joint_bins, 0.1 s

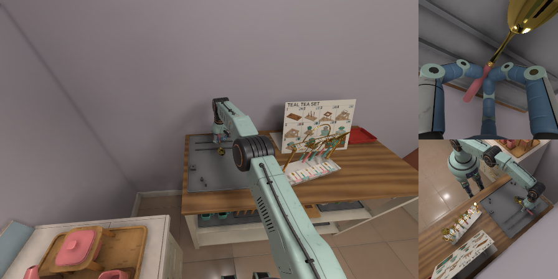R joints -9 66 29 -2 75 -82, 695 113 51, 5 0 -100, -2 100 0, 6, tips 0 -16 133, 7 5 133, -7 5 133. Torso joints 279. Base. Head -3 44. Camera 55 205 673, 72 -4 -69, -6 -100 0

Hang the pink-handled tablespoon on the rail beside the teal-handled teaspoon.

128 128 129 128 128 130 0 128 128 128 128 128 128 128 128 128 128 128 128 128 128 128
